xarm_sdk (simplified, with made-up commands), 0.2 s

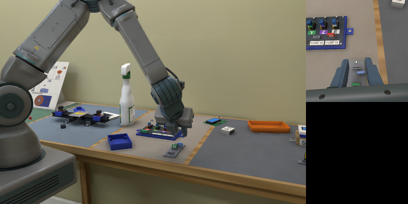R 461 -302 57, 65 16 -74, 24 -97 -1, 30. Base. Camera -357 -737 382, 81 53 -23, 55 -84 -1
arm.set_servo_cartesian([461.3, -301.9, 57.3, -179.4, -41.9, 13.4])
arm.set_gripper_position(230)
base.move(0.0, 0.0, 0.0)

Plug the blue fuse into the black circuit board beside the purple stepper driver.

arm.set_servo_cartesian([455.7, -308.9, 48.8, -179.5, -42.8, 13.9])
